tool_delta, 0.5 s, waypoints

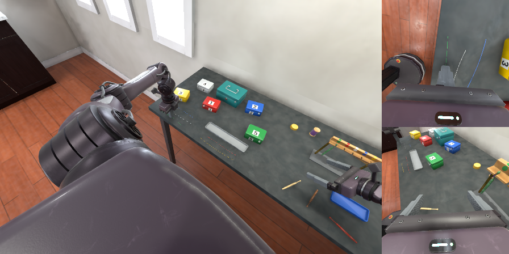R 510 611 246, -39 58 72, 88 0 48, 110. L -113 699 600, 0 100 0, 56 0 83, 0. Camera 1573, 0 80 60, 100 0 0

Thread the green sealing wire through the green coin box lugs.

R500500501500500500500 L475500463500500500502
